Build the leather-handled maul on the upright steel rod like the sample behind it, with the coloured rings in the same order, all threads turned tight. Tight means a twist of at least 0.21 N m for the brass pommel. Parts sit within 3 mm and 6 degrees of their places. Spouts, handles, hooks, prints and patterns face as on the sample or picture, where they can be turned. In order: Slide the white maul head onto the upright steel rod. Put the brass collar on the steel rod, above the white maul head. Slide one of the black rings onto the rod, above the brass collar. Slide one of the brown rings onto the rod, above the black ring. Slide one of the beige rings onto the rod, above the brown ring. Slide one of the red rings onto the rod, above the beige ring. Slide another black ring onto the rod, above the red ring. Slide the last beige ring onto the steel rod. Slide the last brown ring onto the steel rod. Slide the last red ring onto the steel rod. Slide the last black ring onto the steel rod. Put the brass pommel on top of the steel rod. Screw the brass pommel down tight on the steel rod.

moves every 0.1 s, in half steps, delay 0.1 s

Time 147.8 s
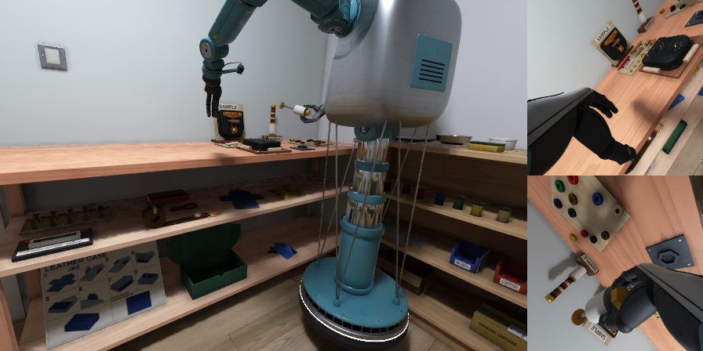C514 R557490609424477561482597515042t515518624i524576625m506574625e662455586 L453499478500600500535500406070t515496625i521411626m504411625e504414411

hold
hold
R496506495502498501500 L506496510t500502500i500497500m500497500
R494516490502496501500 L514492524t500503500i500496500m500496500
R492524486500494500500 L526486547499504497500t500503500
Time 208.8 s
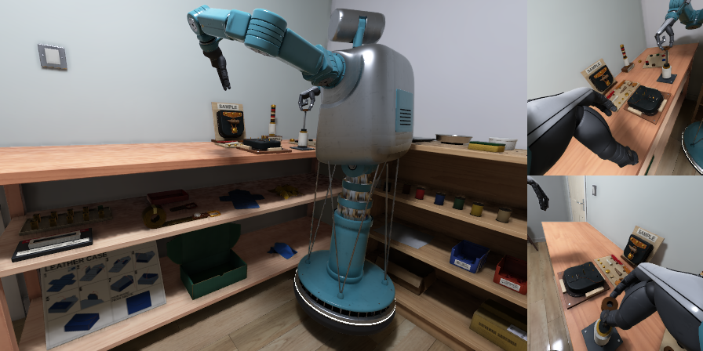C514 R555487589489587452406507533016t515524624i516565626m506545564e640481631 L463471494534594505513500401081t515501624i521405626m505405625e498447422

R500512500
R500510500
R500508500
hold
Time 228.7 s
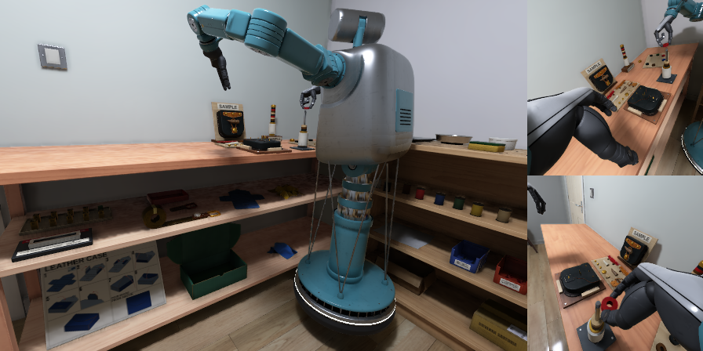C514 R558484594488586451406506533015t515525624i515564626m506545563e649473633 L463471494534594505513500401081t515501624i521405626m505405625e498447422

R494500490
R494500490502500501500
R494500490
R494500490
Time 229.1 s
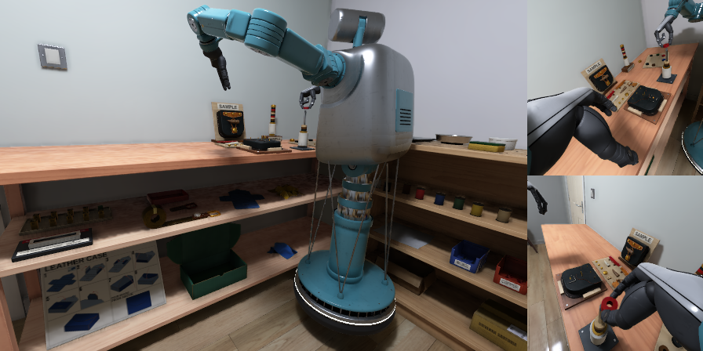C514 R556484592488587452406506533015t515525624i515564626m506545563e646473633 L463471494534594505513500401081t515501624i521405626m505405625e498447422

R496500491
R496502491
R496504491
R496506491
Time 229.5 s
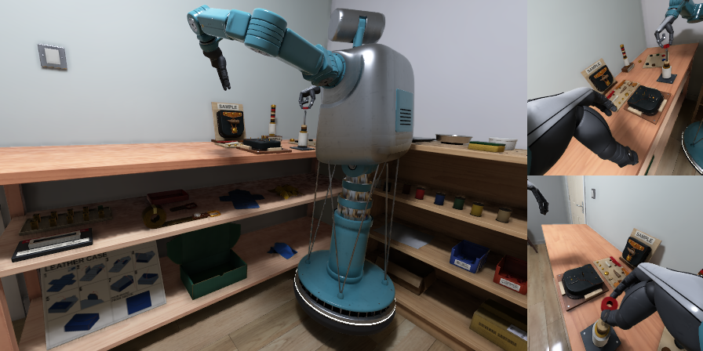C514 R555484590488587452406506533015t515525624i515564626m506545563e644473633 L463471493534594505513500401081t515501624i521405626m505405625e498447422

R498510495
R500512500
R501512503
R499510502
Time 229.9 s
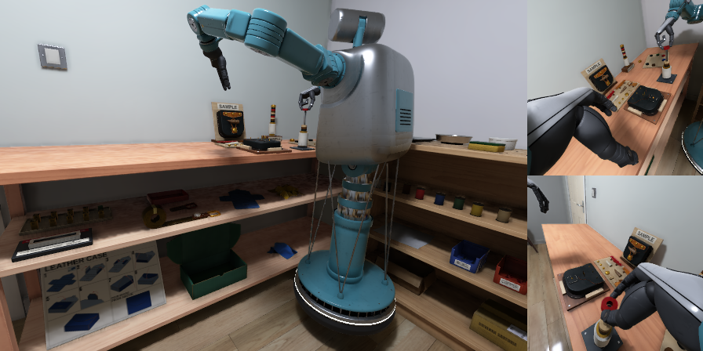C514 R555486589488587451406506533015t515525624i515564626m506545563e644474633 L463471494534594505513500401081t515501624i521405626m505405625e498447422

R498510499
R498512499
R499512502
R499512502
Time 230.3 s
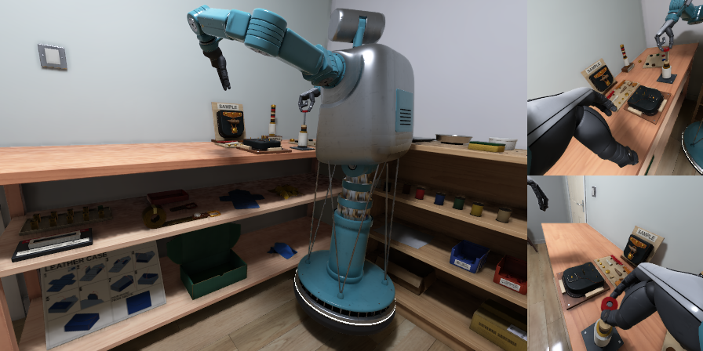C514 R555488589488587451406506533015t515525624i515564625m506545563e645476632 L463471493534594505513500401081t515501624i521405626m505405625e498447422

hold
R500502500
hold
hold
R500508500501500503500e509498500
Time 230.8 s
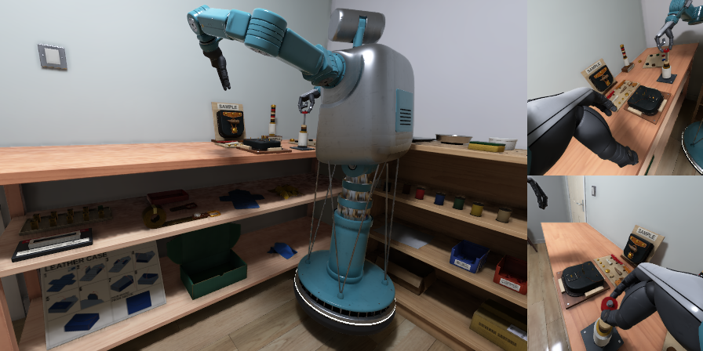C514 R555490589488587451406506533015t515525624i515564625m506545563e645476632 L463471493534594505513500401081t515501624i521405626m505405625e498447422

R503518499503500506500
R504534500503500506500
R504548497503500506500
R503552499502500505500
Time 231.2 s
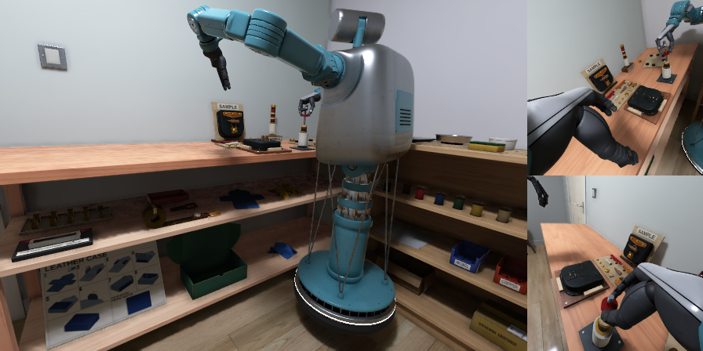C514 R555495589485587453406501533015t515525624i515564625m506545563e649478632 L463471493534594505513500401081t515501624i521405626m505405625e498447422

R501546498
R500534500
R500520500
R500510500
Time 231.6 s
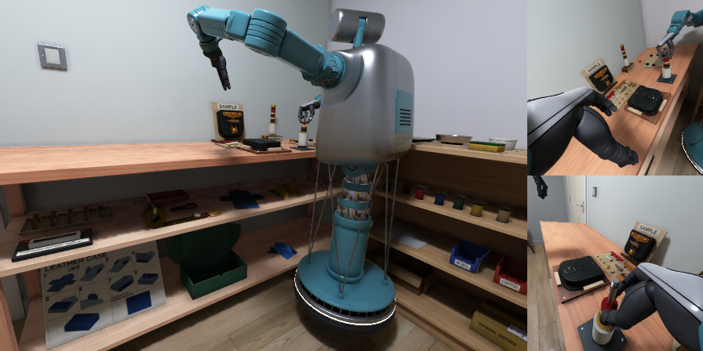C514 R555504589483587453406499533015t515525624i515564626m506545563e652482629 L463471493534594505513500401081t515501624i521405626m505405625e498447422

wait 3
R500500500t501507499i501492498
Rt500499500i500499500
R500502500i500501500
Rt500499500i500502500
Rt500499500i500502500
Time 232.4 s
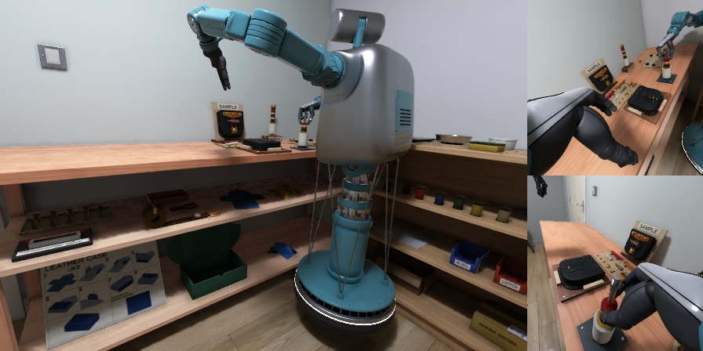C514 R555505589483587453406499533017t515523624i515565626m506545563e653483629 L463471493534594505513500401081t515501624i521405626m505405625e498447422

R501500503t500498500i500503500
R505498512t500492500i500510500m500500502
R509496525t500487500i500515500m500499507
R516494548i500513500m500498508
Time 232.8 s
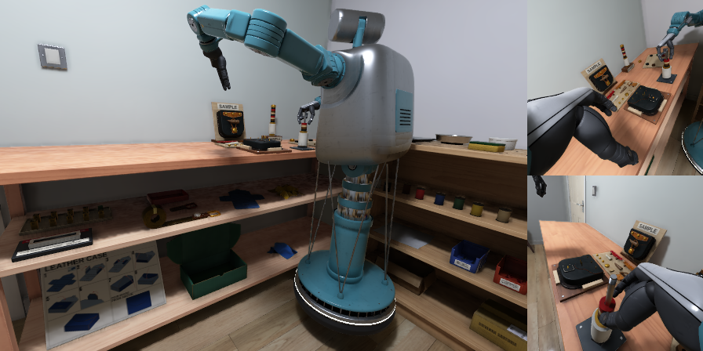C514 R556504591483587453406499533026t515518624i515573626m506544565e654482629 L463471493534594505513500401081t515501624i521405626m505405625e498447422

R525494569500502500500t500495500m500499507
R531492584500510500500m500500504
R533492592500516500500
R536496596500522500500m500501501
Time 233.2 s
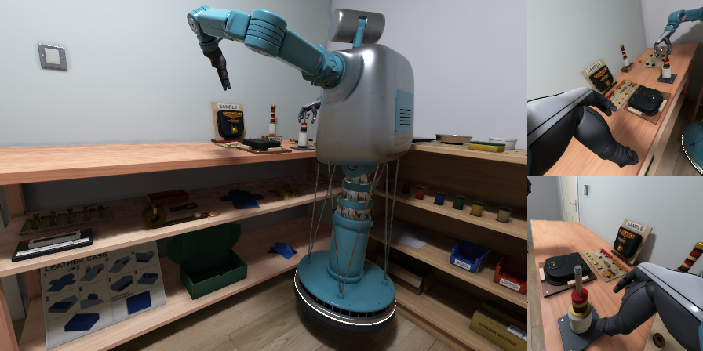C514 R561503606481587454407499538038t515510624i515583626m506543573e663477628 L463471494534594505513500401081t515501624i521405626m505405625e498447422

R537500597500524500500
R537502597500524500500m500500501
R537506597500526500500
R536512596500526500500
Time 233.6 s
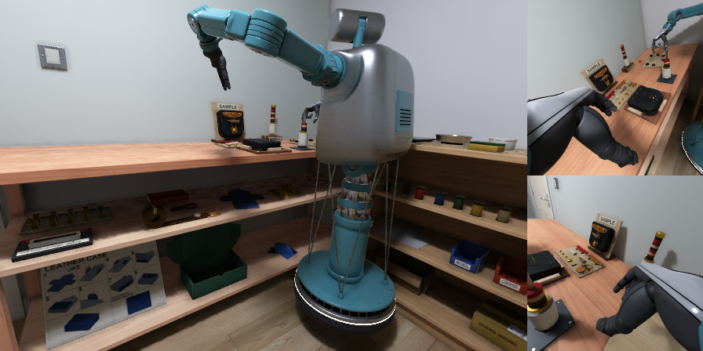C514 R569503628473587458416500553038t515510624i515583626m506543574e674470625 L463471493534594505513500401081t515501624i521405626m505405625e498447422

R537514594501526498500
R537520594501526498500
R535524593500526500500
R536528591500526500500
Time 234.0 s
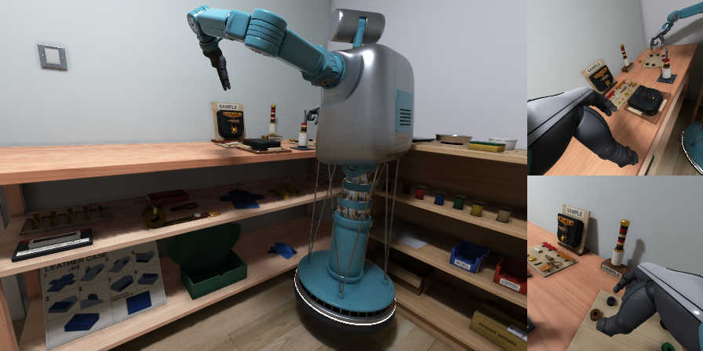C514 R577506648466587464427500569038t515510624i515583626m506543574e678467622 L463471493534594505513500401081t515501624i521405626m505405625e498447422

R534534590500526500500
R535538589500524500500
R533542588501524498500e491508504
R533546585503526499500
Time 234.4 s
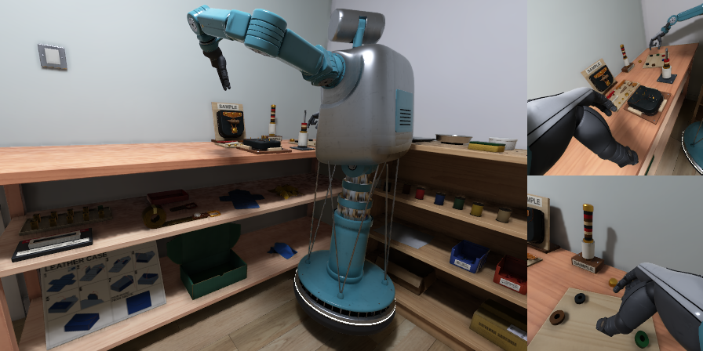C514 R584514668459586470441501581038t515510624i515583626m506543574e678469622 L463471493534594505513500401081t515501624i521405626m505405625e498447422

R530550581502526501500
R528554573500520500500
R522548563501512498500
R515536543501506498500
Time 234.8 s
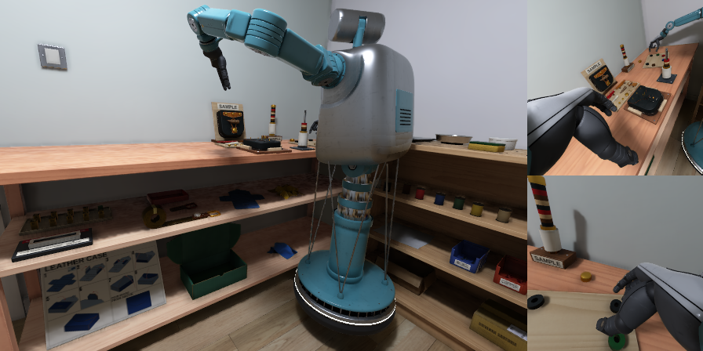C514 R590525685455586477455500589038t515510624i515583626m506543574e674473624 L463471494534594505513500401081t515501624i521405626m505405625e498447422

R510524524
R506512510
hold
hold
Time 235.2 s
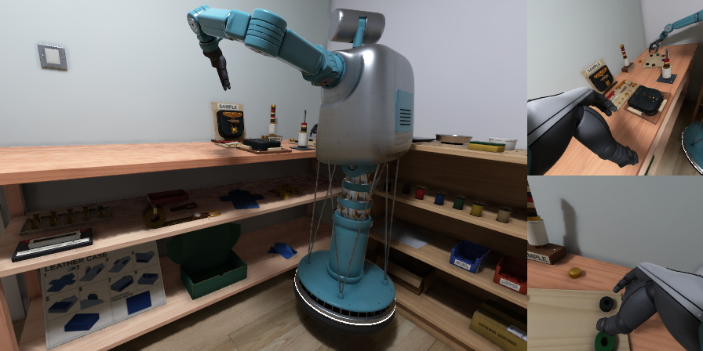C514 R592529690455587478456500590038t515510624i515583626m506543574e670477624 L463471494534594505513500401081t515501624i521405626m505405625e498447422

R500500500
R499500502t500502500i500498500
R493504505t500505500i500496500
R485510506
R482522508t500504500i500495500
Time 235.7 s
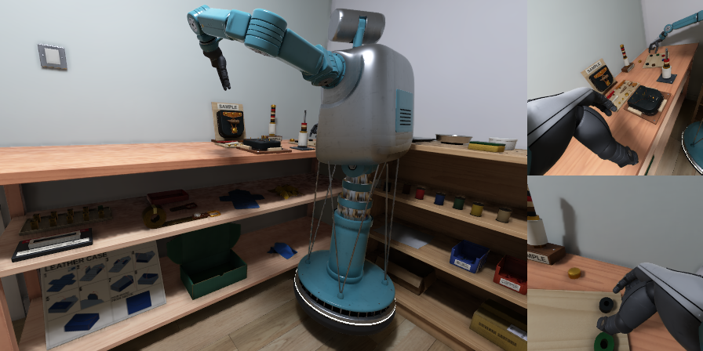C514 R591530691455587478457500590034t515513624i515580626m506543574e670477625 L463471493534594505513500401081t515501624i521405626m505405625e498447422

R482530508t500504500i500494500
R488526505t500504500i500494500
R496518503t500504500i500493500
R500510500t500504500i500493500
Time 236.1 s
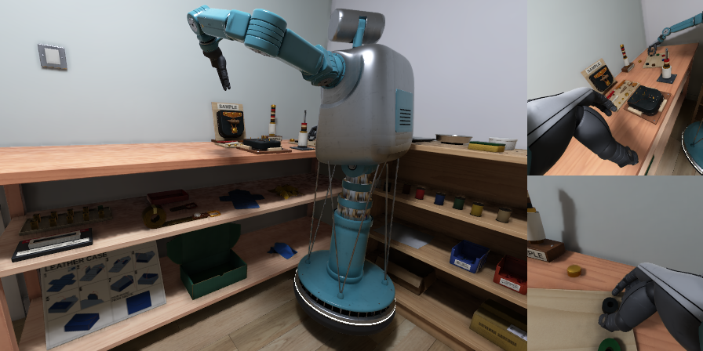C514 R588535692455587478456500590026t515518624i515574626m506543574e665481626 L463471494534594505513500401081t515501624i521405626m505405625e498447422

R500504500t500504500i500493500
Rt500504500i500493500
Rt500505500i500493500
Rt500505500i501492500
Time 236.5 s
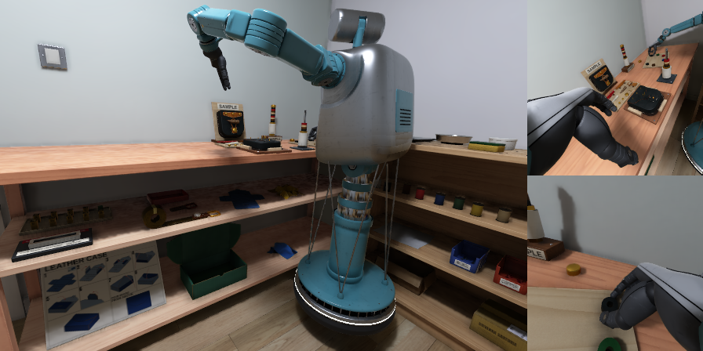C514 R588536692455587478457500590018t515522625i515566626m506543574e665482626 L463471493534594505513500401081t515501624i521405626m505405625e498447422

Rt500504499i501494498
Rt501509498i502489496m500500497
R500498500t501515496i502485494
R500486500t501514497i501488496m500500497
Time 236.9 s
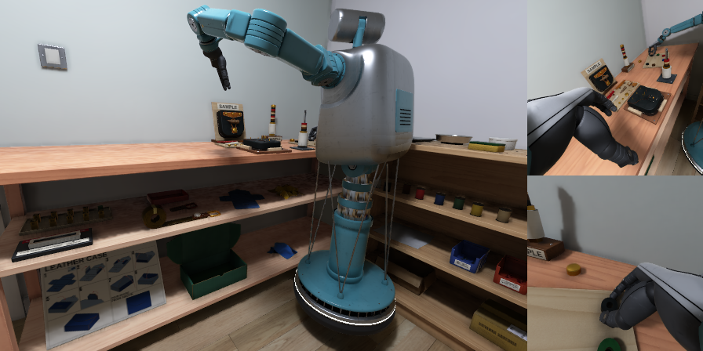C514 R588536692455587478456500590016t515522625i516562625m506543573e665481626 L463471494534594505513500401081t515501624i521405626m505405625e498447422

R498470499t500509498i500494498m500500497
R495444493t500507499i501495499m500500497
R488424480m500500497
R473420458m500500497
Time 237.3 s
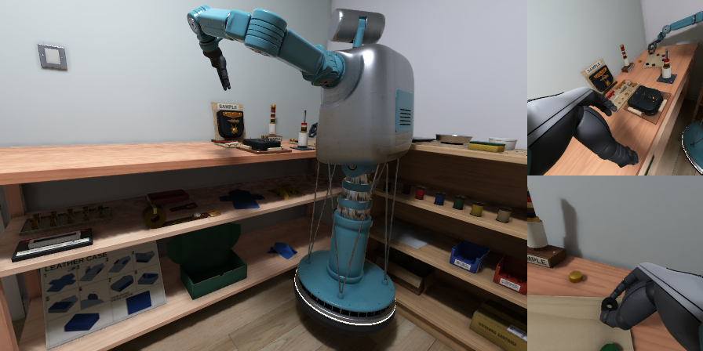C514 R587527691455587478457500590016t515523624i515564626m506544569e666479626 L463471494534594505513500401081t515501624i521405626m505405625e498447422

R461426439500498500500t500508498i501491497m500500497
R453436425500490500500t500510498i501490497m500500497
R449444419497482501500t501511498i502489497m500500497
R451450415497476501500t501513497i502488497m500501498
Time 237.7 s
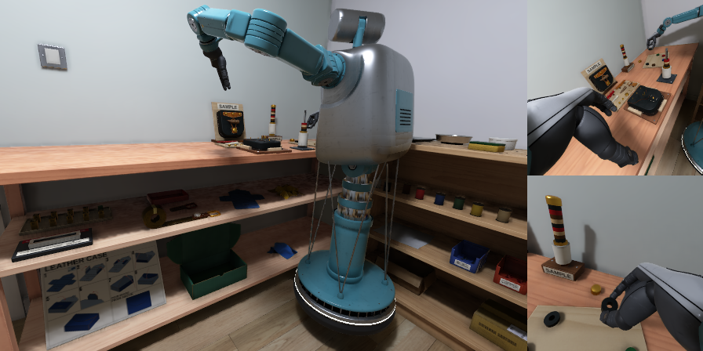C514 R579512677457587477452500588016t515523624i515563625m506544565e671472625 L463471493534594505513500401081t515501624i521405626m505405625e498447422

R455452413498472499500t501515497i502487496m500501498e494486506
R461452409497470498500i502486496
R466454405497470498500
R472456404498472499500
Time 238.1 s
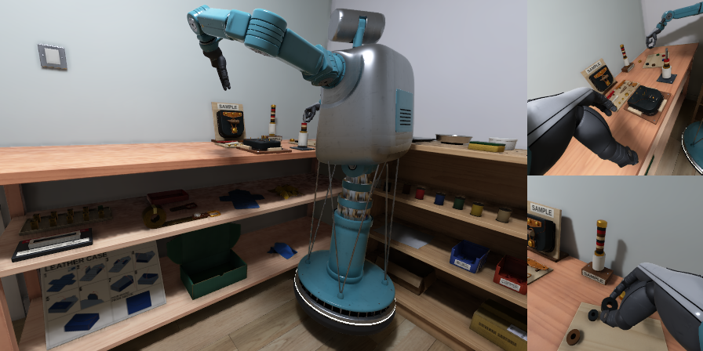C514 R570501657463587467436502577016t515523624i516563626m506545563e670470626 L463471493534594505513500401081t515501624i521405626m505405625e498447422

R476458404498472499500
R480460401497470498500
R483462399497470498500
R483462399497472498500
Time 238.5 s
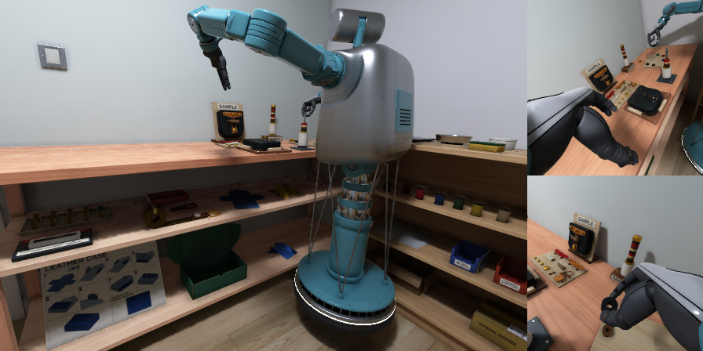C514 R565493636472587459421503561016t515523624i516563626m506545563e668469628 L463471494534594505513500401081t515501624i521405626m505405625e498447422

R483464399497472498500
R483468396498470499500
R480474397498472499500
R477482402497478498500e450502515
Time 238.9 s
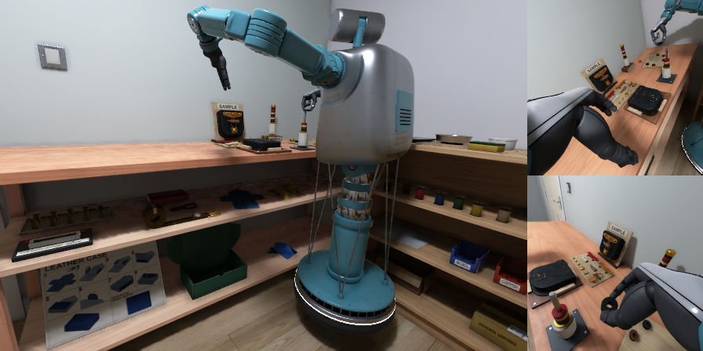C514 R562485613483587454410505543016t515523624i516563626m506545563e662469630 L463471494534594505513500401081t515501624i521405626m505405625e498447422

R477490411498484499500
R482498435498490499500
R489502459
R494502483t501512497i501488496
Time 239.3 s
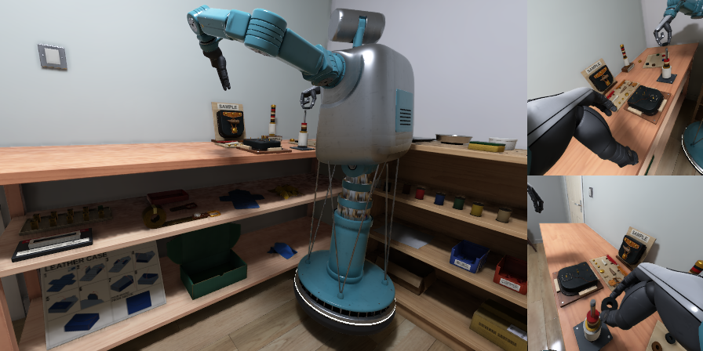C514 R558484596489587451406507533016t515523624i516563626m506545563e651470633 L463471493534594505513500401081t515501624i521405626m505405625e498447422

R498500495t501508499i501492498
Rt501506499i501494498
Rm500500501
hold
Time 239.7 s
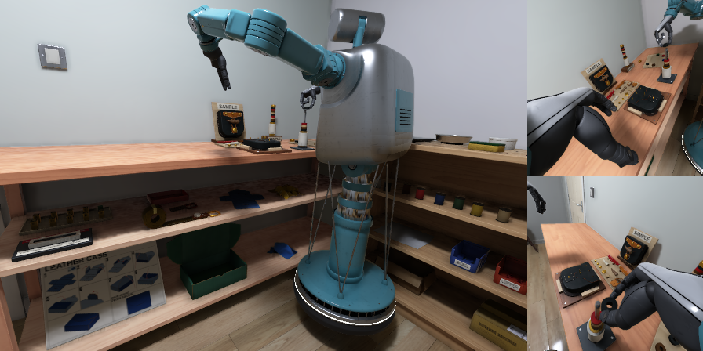C514 R558484595489586451406507533017t516523625i516563626m506545563e650470633 L463471494534594505513500401081t515501624i521405626m505405625e498447422

R497500496
R495500493
R494500490
R496500491503500499500
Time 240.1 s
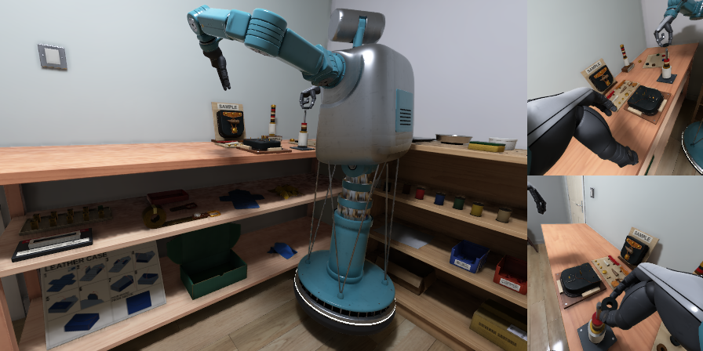C514 R557484594489586451406507533017t516523625i516563625m507545564e649470633 L463471493534594505513500401081t515501624i521405626m505405625e498447422

R496500491
R494500490
R494500490
R494500490501500498500
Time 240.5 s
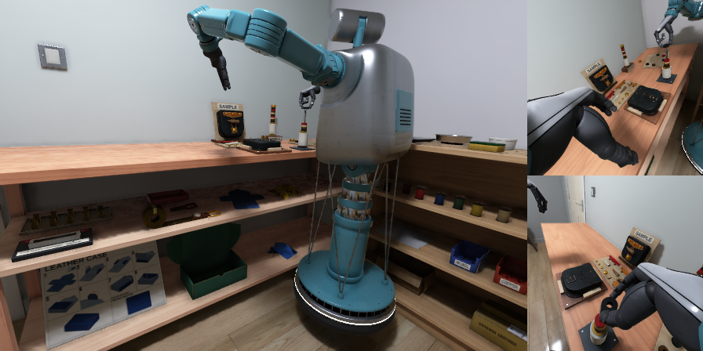C514 R556484591489587452406507533017t516523625i516563625m507545564e646470634 L463471493534594505513500401081t515501624i521405626m505405625e498447422

R494502490
R494504490
R498506492
R499508497
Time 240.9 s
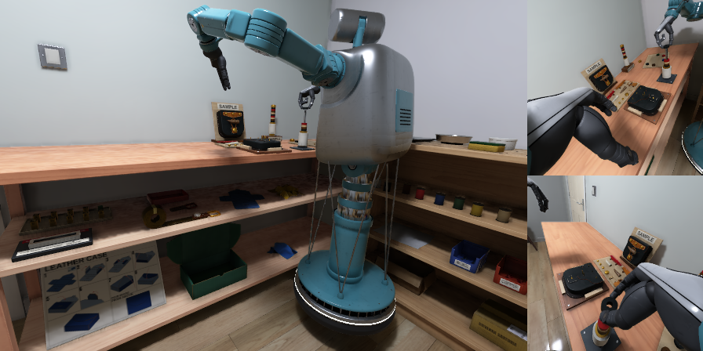C514 R555484589490587452406507533017t516523625i516563625m507545564e643471634 L463471493534594505513500401081t515501624i521405626m505405625e498447422

R500510500
R500512500
R500512500
R499512502
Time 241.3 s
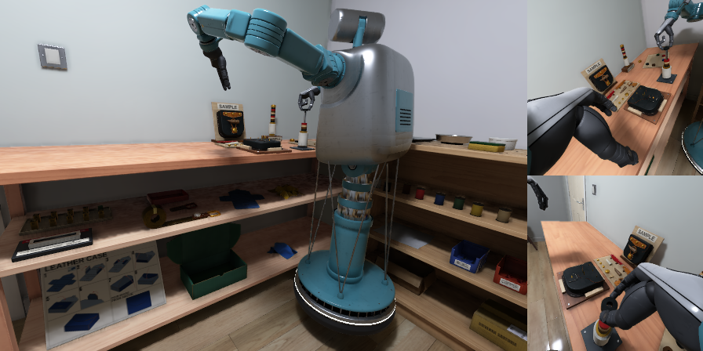C514 R555487589490587452406507533017t516523625i516563625m507545564e644472634 L463471494534594505513500401081t515501624i521405626m505405625e498447422

R499512502t499507499m500500501
R499512502
R500510500
R500506500
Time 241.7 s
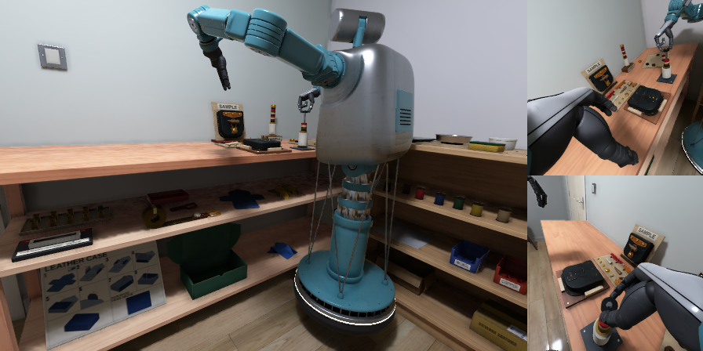C514 R555489589490587452406507533017t515523625i516563625m507545564e645473633 L463471493534594505513500401081t515501624i521405626m505405625e498447422

hold
hold
hold
R500512500500500504500
R503524499502500508500
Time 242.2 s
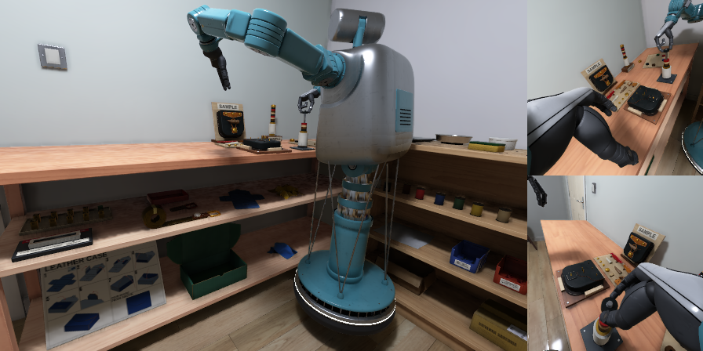C514 R555490589489587452406507533017t515523625i516563625m507545564e645473633 L463471493534594505513500401081t515501624i521405626m505405625e498447422

R505540498502500508500
R503552499502500505500
R501546498501500503500
R500528500
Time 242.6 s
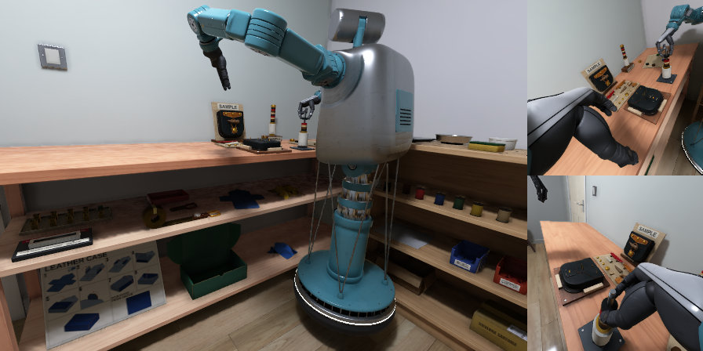C514 R555499589485587453406502533017t515523625i516563625m507545565e650478631 L463471493534594505513500401081t515501624i521405626m505405625e498447422

R500512500
R500504500t501508498i500494499
hold
hold
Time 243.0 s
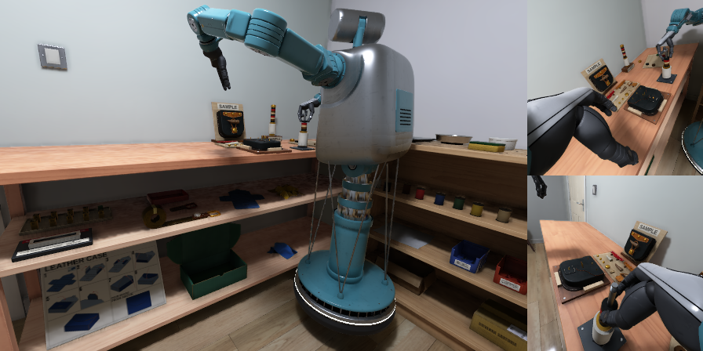C514 R555501589485587453406501533016t515523624i515564626m507545565e651479630 L463471493534594505513500401081t515501624i521405626m505405625e498447422

R500502500t501505499i501494499
Rt500502500i500498500
Rt500499500i500501500
hold
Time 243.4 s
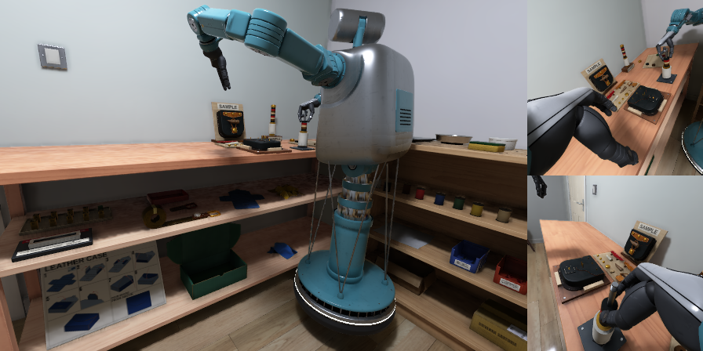C514 R555502589485587453406501533017t516523624i515565626m507545565e651480630 L463471493534594505513500401081t515501624i521405626m505405625e498447422

Rt500498500i500502500
R501500503t500498500i500502500
R503500511t500495500i500506500m500500501
R508498523t500491500i500512499m500498504
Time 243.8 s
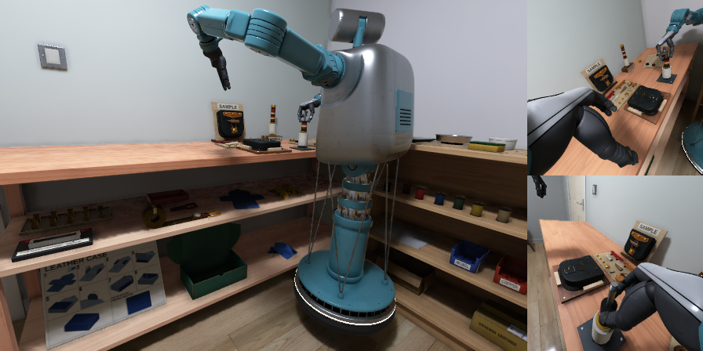C514 R555502590485587454406501533021t515520624i515567626m507545565e651480630 L463471493534594505513500401081t515501624i521405626m505405625e498447422

R517494547500498500500t500488500i500515499m500499503
R525492567500496500500t500492500m500500506
R532496582500492500500t500497500m500500506
R538502588499486502500t500501500
